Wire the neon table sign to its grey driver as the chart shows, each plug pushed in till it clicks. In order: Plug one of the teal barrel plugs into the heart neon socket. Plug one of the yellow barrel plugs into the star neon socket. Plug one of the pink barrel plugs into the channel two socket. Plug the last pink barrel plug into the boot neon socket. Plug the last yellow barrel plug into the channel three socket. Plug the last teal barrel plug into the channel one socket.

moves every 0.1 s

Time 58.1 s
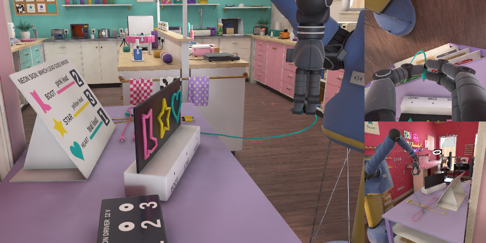C517 R575555454500600501473501404001t500486659i515509661m485511661e547435557

R529511452499499500500e509510449
R526510457e508510456
R520508467499499500500e507509466
R514505478e504507478
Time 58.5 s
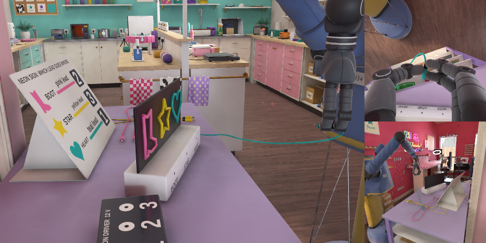C517 R584559439500600501474501403001t500486659i515509661m485511661e552438538

R509503486e502505487
R505501493
hold
hold
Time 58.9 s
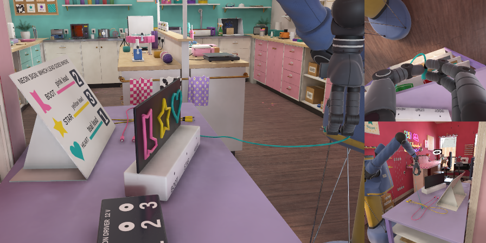C517 R586560435500600500475500403001t500486659i515509661m485511661e553438534

hold
hold
hold
R501500500
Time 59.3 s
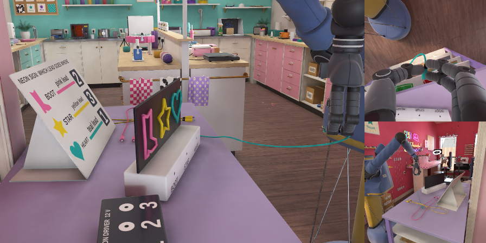C517 R586560435500600500475500403001t500486659i515509661m485511661e553439535

hold
hold
hold
hold
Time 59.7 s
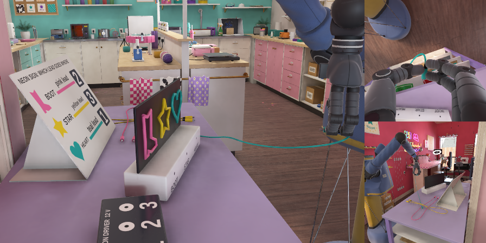C517 R586560435500600500475500403001t500486659i515509661m485511661e553439535

hold
R498494503
R493489507
R483487515
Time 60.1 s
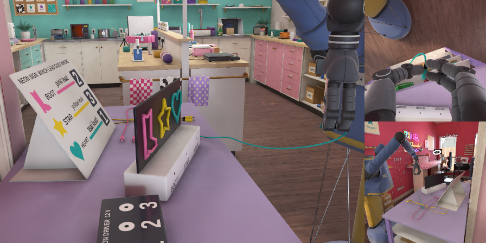C517 R584557437500600500475500403001t500486659i515509661m485511661e552438537

R474490523e490496530
R466493530500499500500e488497536
R461496534e486498539
R459500536501498500500e485501540
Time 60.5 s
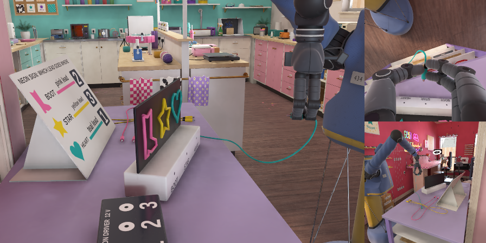C517 R568555450500600500476500403001t500486659i515509661m485511661e547436552

R460504536501498500500e485504538
R461509534e486507535
R460512534500498501500e485509534
R461517533e485511531
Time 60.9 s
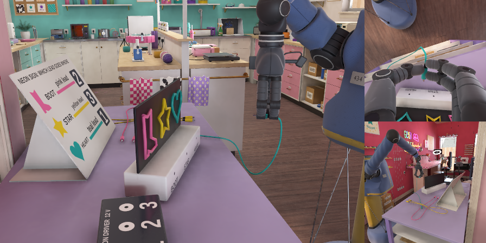C517 R551560465500600500479500402001t500486659i515509661m485511661e541439567

R462520533501498500500e485513529
R463523531e485515526
R463525529500498501500e485517524
R464528526e485518520
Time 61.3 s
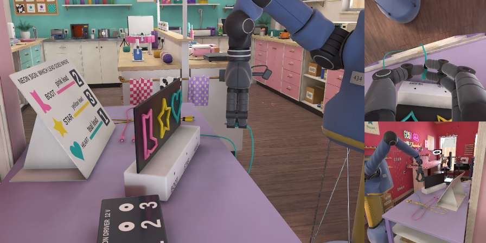C517 R535570477501600500481500402001t500486659i515509661m485511661e535444579

R466530523e485520516
R471529517e486519510
R477525512
R486517506
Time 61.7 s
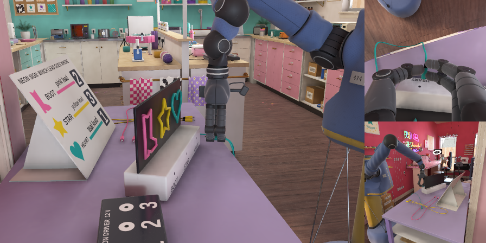C517 R523582484501600500481500402001t500486659i515509661m485511661e529452584

R492510503
R497503501
hold
hold
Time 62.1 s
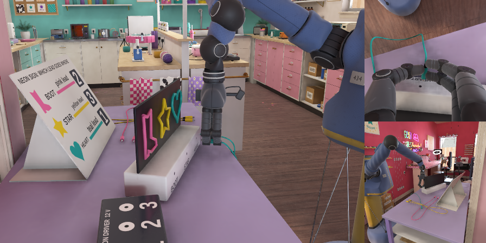C517 R521584485500600500481500402001t500486659i515509661m485511661e528454585

hold
hold
R500499500500500499500
R499499502500501498500
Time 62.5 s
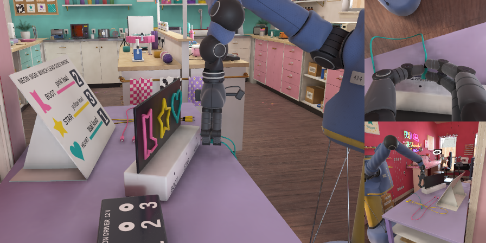C517 R521584485501600500481500402001t500486659i515509661m485511661e528454585

R497498503500502497500
R497498503499502498500
R497498502499502498500
R497498502
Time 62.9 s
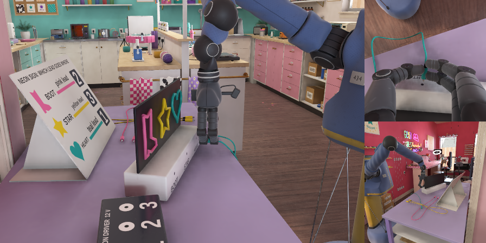C517 R519584486505600499478500402001t500486659i515509661m485511661e527455588

R497498502500501499500
R497498501
R497499501
R497499500
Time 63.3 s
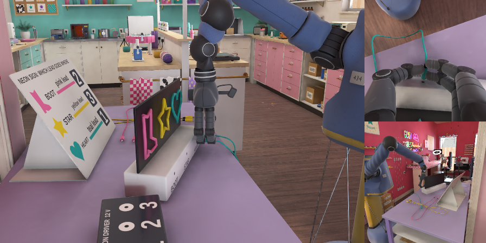C517 R517584487505600499478500402001t500487659i515509661m485511661e527456589

R498499500
R498498501
R498499501
hold
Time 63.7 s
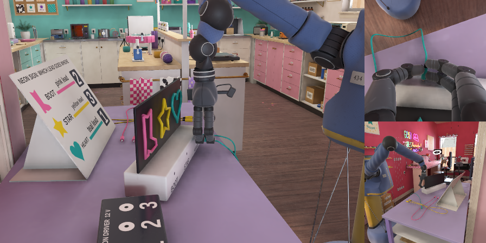C517 R517584487505600499478500402001t500487659i515509661m485511661e526456589

hold
hold
R499499500
R497499501
R495499501
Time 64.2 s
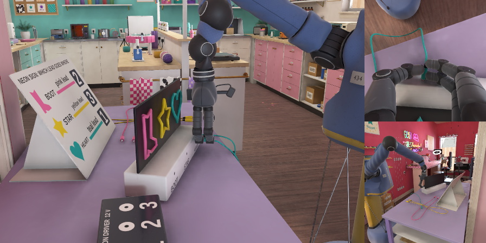C517 R516583487505600499478500402001t500487659i515509661m485511661e526456589

R494499502e501500500
R494499502
R493498502
R494499502
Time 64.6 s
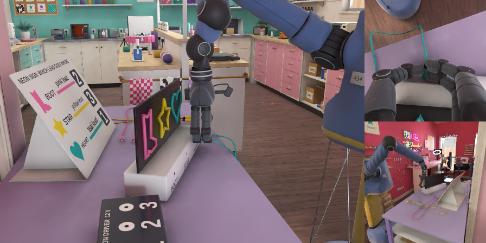C517 R515583487505600499478500402001t500487659i515509661m485511661e527455589

hold
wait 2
R499499499
R501499499t500512491i500491493m500489493
R502499499t500502497i500501497m500499497
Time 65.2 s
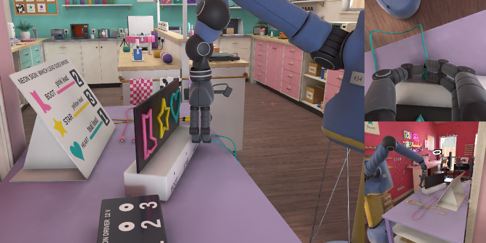C517 R515583488505600499478500402001t500486659i515509661m485511661e527456589

R503499499t500494500i500509499m500507499
Rt500492501i500510500m500509500
R502498499t500492501i500509501m500509501
R503494499t500496499i500504500m500504500
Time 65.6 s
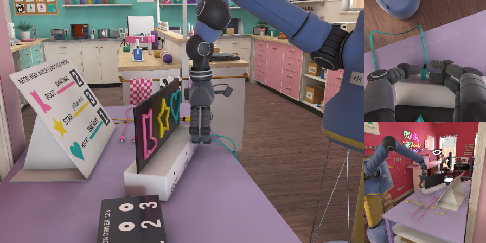C517 R515583487505600499478500403019t500478659i515519660m485520660e527455589

R503489500t500500499
R505481502m500499500
R506475505500499500500
R507470513500492500500e512483516
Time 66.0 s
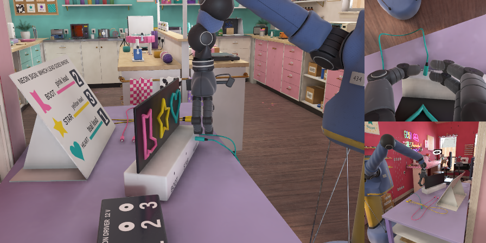C517 R516575489505600498479499402018t500479658i515520660m485520660e529452592

R507469521500485500500e515480523
R506476526499477500500e508492529
R504484528499471500500e501504532
R502491526499469500500
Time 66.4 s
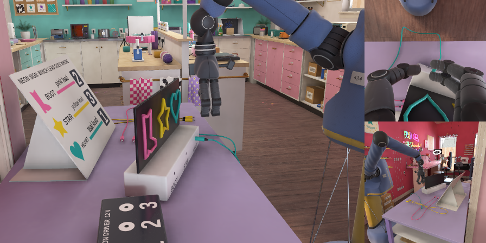C517 R518567500505600498515497401018t500479658i515520660m485520660e533448603

R502492524499468500500
R502493523499467500500
R501494525499465501500e504502524
R498498526499465501500e499510525
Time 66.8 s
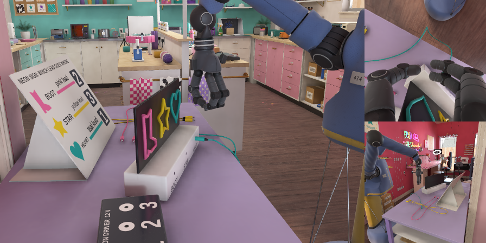C517 R518565510505600498559496419018t500479658i515520660m485520660e535448614

R495500527499464500500e500509524
R493502527499463500500e504504522
R494502527499462501500e507500521
R495502526499462501500e505503522
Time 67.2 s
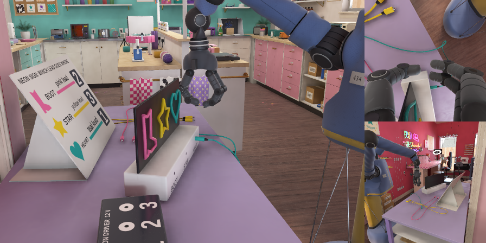C517 R515566522505600498592495461018t500479658i515520660m485520660e537449624

R494501526498463501500e499515526
R493502526498463500500e498517526
R493503527499463500500e502511523
R494502526499463501500e507504519
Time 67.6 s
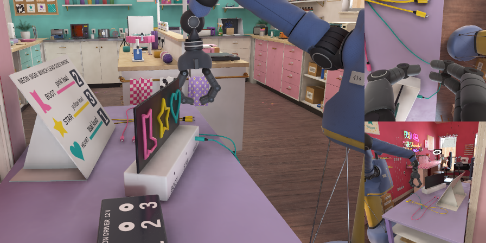C517 R511568533506600498599495514018t500479658i515520660m485520660e538454635

R495502525499463501500e508502518
R495502526500463501500e507500514
R494502525502464501500e506497508
R494504525504463501500e505495504
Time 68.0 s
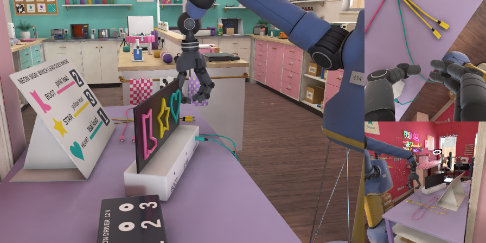C517 R509569544505600501578496562018t500479658i515520660m485520660e541453641

R494504524504463500500e504495501
R494505525505463499500e503495500
R494507526505463499500e502497499
R494512528506464498500e501497497
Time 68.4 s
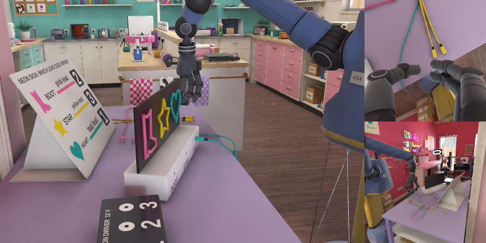C517 R505572555503600509536490593018t500479658i515520660m485520660e543451641

R493516530507466498500
R494523527506477499500
R495527522504487499500
R498523513
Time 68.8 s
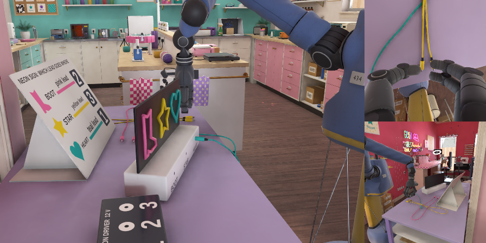C517 R502583566502599517507483598018t500479658i515520660m485520660e542453642

R500516505
R502507501
hold
hold
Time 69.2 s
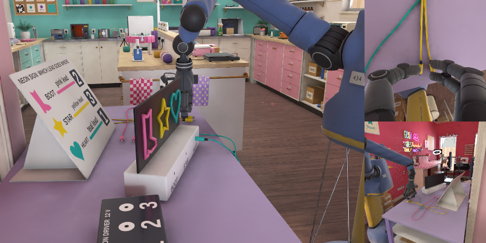C517 R502586566502599517507483598018t500479658i515520660m485520660e540455642

hold
hold
R501500498
R501502497e494508500
R501503497e492513502
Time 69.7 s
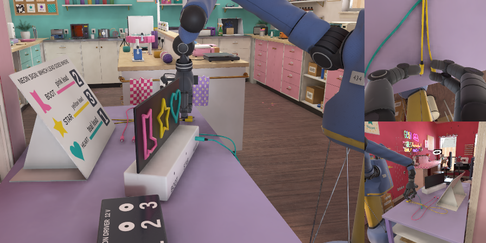C517 R502587566501599517507483598018t500479658i515520660m485520660e540456642

R502504497501501501500e492515503
R502504497e493513501
R502503496
R501503497
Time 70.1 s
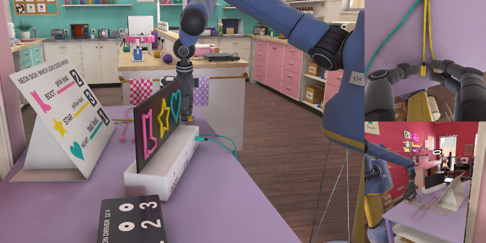C517 R502589565501598518508482598018t500479658i515520660m485520660e537460642

R501504498
R501504499
R501503500
R502502500
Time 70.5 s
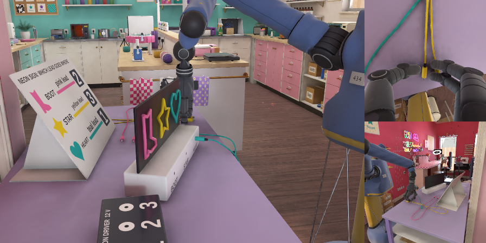C517 R502591564501598518508482598018t500479658i515520660m485520660e536461641

R502502500
R501502499
R501502499
R501501500
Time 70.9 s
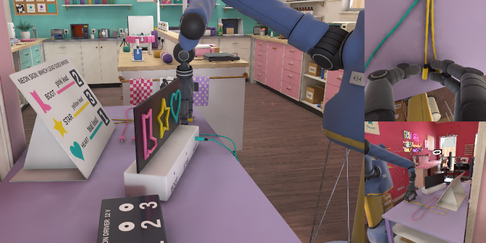C517 R502592564501598518508482598018t500479658i515520660m485520660e536462641

R501501500
R501502500
R501498500
Rt500499502
hold
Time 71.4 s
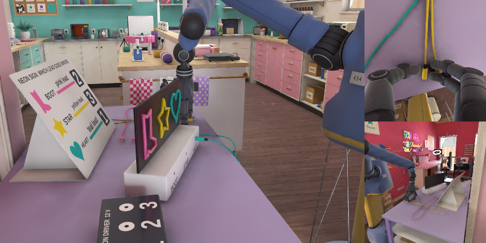C517 R502592565501598518508482598018t500479658i515520660m485520660e536462641

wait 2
Rt500499500
Rt500505500i500495500m500495500
hold
Ri500495500m500495500
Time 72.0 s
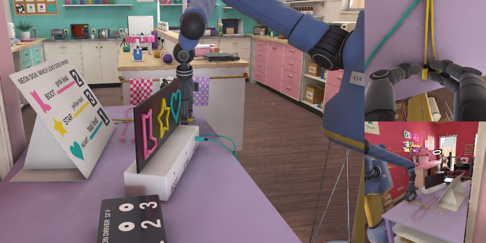C517 R502592564501598518508482598013t500482659i515518660m485517660e536462641

R502499499t500503500i500495500m500495500
Rt500503500i500495500m500495500
Rt500503500i500495500m500498500
R501499500t500498500i500495500m500501500
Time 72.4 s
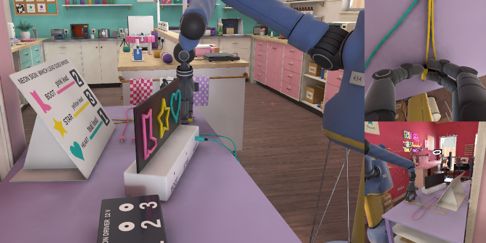C517 R502592564501598518508482598003t500486659i515511660m485513660e536462641

Rt500503498i500498498m500497498
Rt500504498i500498498m500495498
Rt500505498i500498498
Ri500497498
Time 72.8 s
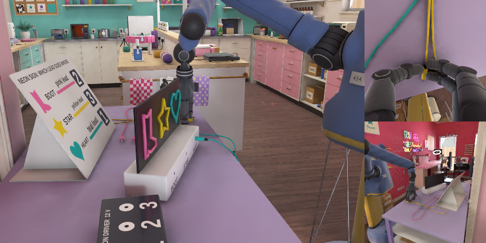C517 R502593564501598518508482598003t500486658i515510660m485512660e535462641

R501500500t500505497i500496498m500495498
Rm500494498
R501499500t500506497
Ri500495497m500494497
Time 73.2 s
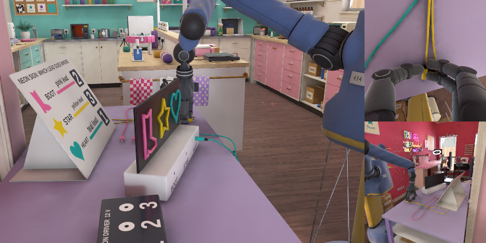C517 R502593565501598518508482598003t500486658i515510660m485512660e535463641

Rt500507496m500493497
R501500499i500494497
Rt500508496
hold
Rt500509495i500493496m500492496
hold
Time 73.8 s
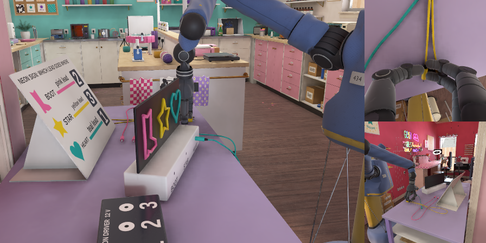C517 R502593564501598518508482598002t500486658i515510660m485512660e535463641

Rt500510495i500492496m500491496
hold
R501497500t500511493m500490495
R502492499i500491495m500489495
R503484498
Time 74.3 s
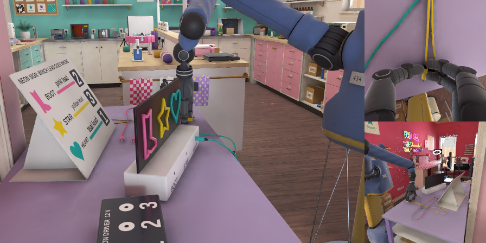C517 R502592564501598518508482598002t500486659i515510660m485512660e536462641

R505471493t500512492i500490494m500488494
R508461487500502500500
R511457478498507501500t500513492e510481496
R515459472496514502500e510484497
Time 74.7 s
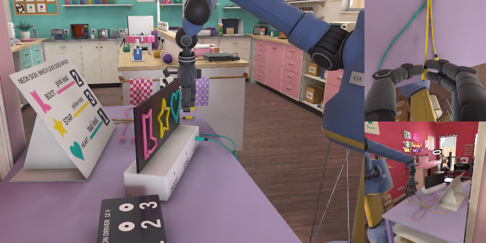C517 R504580561501599517510483598002t500486659i515510660m485512660e540456641

R516464469495522503500t500514491i500489494m500487493e507489498
R517469469495528503500e504494498
R516474470495531502500t500515490i500488493m500486492e501496498
R516478470495533502500e500498497
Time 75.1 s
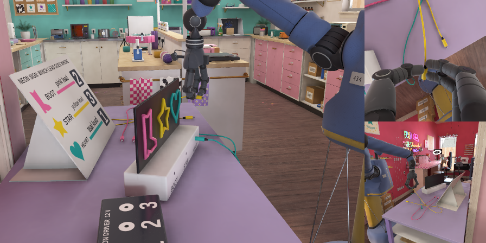C517 R511565547501600509547492588002t500486659i515509660m485512660e542451639

R516480470495533502500t500516489i500487492m500485492e499499496
R517481469495533501500e498500495
R516482469496533501500e496500494
R515483468496533500500e496499490
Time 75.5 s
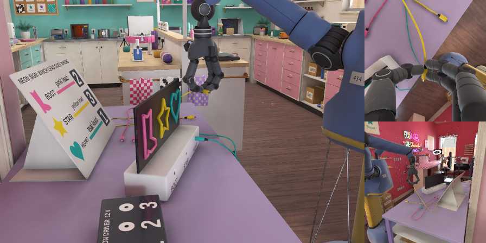C517 R518557534501600502582498557002t500486659i515509660m485512660e542449636

R515485467498533500500e495497484
R515486466499533500500e494495478
R514488465500533500500e493495475
R513490465500533500500e492496473
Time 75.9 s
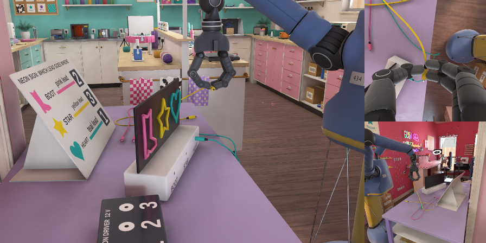C517 R524552520501600500599499512002t500486659i515509660m485512660e540446626

R511494465500531500500e492498472
R509497465500530500500e491501472
R507502466500530500500e493498471
R504505467500529500500e499492470
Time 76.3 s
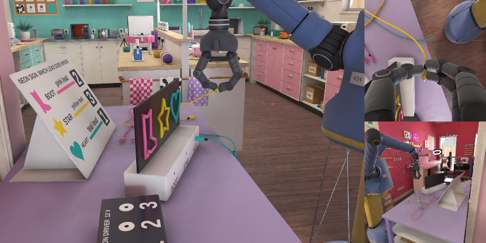C517 R527551506501600500595499468002t500486659i515509660m485512660e538444612

R503508468500529500500e497495470
R502511467500530500500e491505471
R499512466499531500500e486512471
R499513465499532500500e486514470
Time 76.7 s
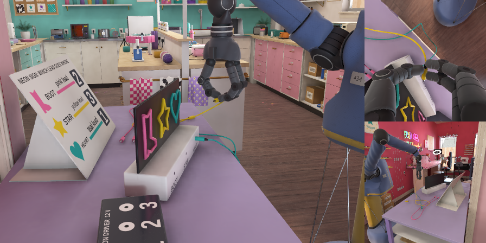C517 R527555492502600500573499431002t500486659i515509660m485512660e536444598

R498513465500533500500
R498514465500534501500
R497515465500534501500
R496515464500533500500e488518467
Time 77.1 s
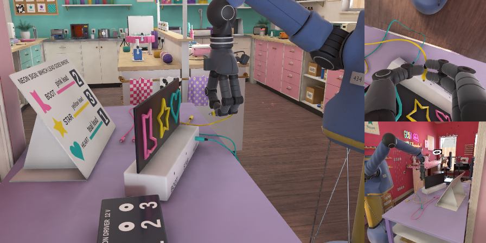C517 R526562477502600500532500405002t500486659i515509660m485512660e530450584

R494517464500532500500e490518465
R492520464500530501500
R487527465500526501500
R483532468500520501500
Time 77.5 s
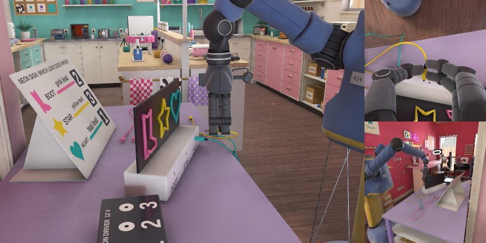C517 R522571463502600500490500401002t500486659i515509660m485512660e527459568

R481532479499511501500
R483527491499504501500e491519490
R487518499
R493509501
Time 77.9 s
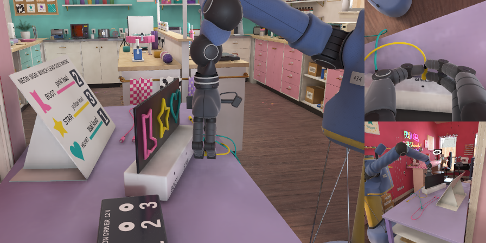C517 R514582457502600500479501402002t500486659i515509660m485512660e523466562

hold
R500500500
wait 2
R501499500
R499499500500501501500
